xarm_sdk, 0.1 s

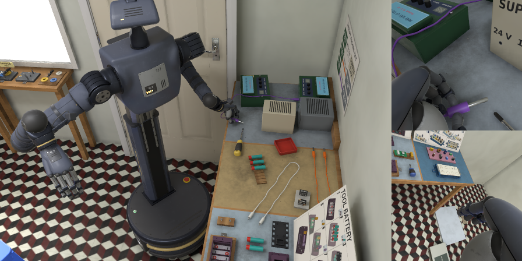R 379 -474 426, 0 0 -100, 100 0 0, 96, tips 15 -12 123, 21 106 124, 4 106 125, -13 107 122, -28 104 102. L 162 404 20, 41 11 -91, 38 -92 6, 2, tips 17 -34 106, 18 -59 107, 6 -43 67, -10 -40 59, -21 -40 54. Base. Camera 1248 -531 1311, -62 39 -68, 59 81 -7
right.set_servo_cartesian([378.5, -473.8, 426.0, -180.0, 0.0, 90.0])
right.set_gripper_position(850)
right.move_thumb(14.9, -12.0, 123.1)
right.move_index(21.1, 105.7, 124.2)
right.move_middle(3.9, 106.3, 125.3)
right.move_ring(-12.5, 106.7, 121.6)
right.move_little(-28.2, 104.4, 102.2)
left.set_servo_cartesian([161.9, 404.5, 20.1, 176.2, -24.8, 23.8])
left.set_gripper_position(16)
left.move_thumb(17.4, -34.1, 105.8)
left.move_index(18.3, -58.6, 107.2)
left.move_middle(6.2, -43.3, 66.9)
left.move_ring(-9.7, -40.0, 59.4)
left.move_little(-21.2, -40.0, 53.5)
base.move(0.0, 0.0, 0.0)

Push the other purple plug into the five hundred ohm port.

right.set_servo_cartesian([378.6, -473.6, 426.1, -180.0, 0.0, 90.0])
left.set_servo_cartesian([161.7, 405.4, 27.1, 176.3, -24.9, 23.8])
left.set_gripper_position(0)
left.move_thumb(17.6, -36.4, 104.5)
left.move_index(18.9, -56.1, 105.9)
left.move_middle(6.2, -44.3, 65.4)
left.move_ring(-9.7, -41.0, 57.8)
left.move_little(-21.2, -41.0, 52.5)
